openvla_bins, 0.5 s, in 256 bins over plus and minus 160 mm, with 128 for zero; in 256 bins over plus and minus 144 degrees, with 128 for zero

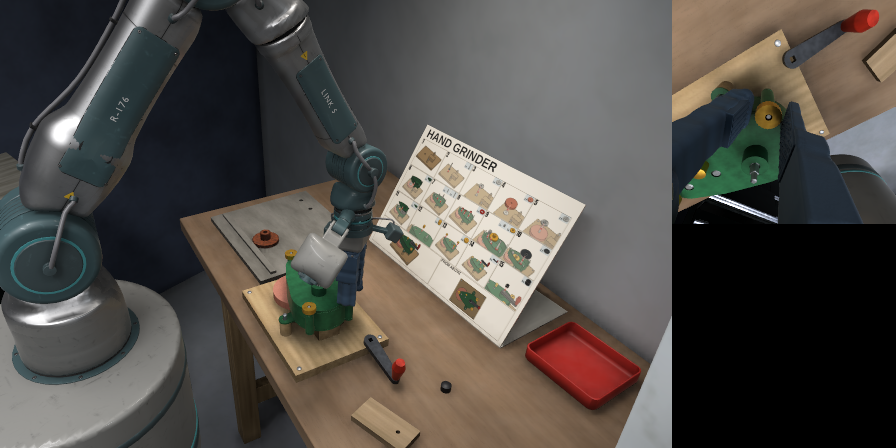R 20 129 1006, -5 90 43, -27 40 -88, 31. Base. Camera 759, 1 -84 -54

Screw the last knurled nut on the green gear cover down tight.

134 127 130 128 100 110 27 128 128 128
